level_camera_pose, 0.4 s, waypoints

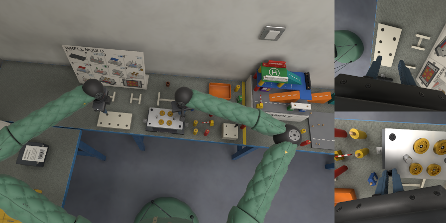R 77 1148 427, 0 100 0, -98 0 -17, 11. L -318 1078 428, 0 100 0, 10 0 99, 42. Base. Camera 1248, 0 94 35, 100 0 0
R519787357500600500402500483011 L421769357500600500510500599042 B500500500

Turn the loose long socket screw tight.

R519787357500600500425501566000 L421769357501600500510500599042
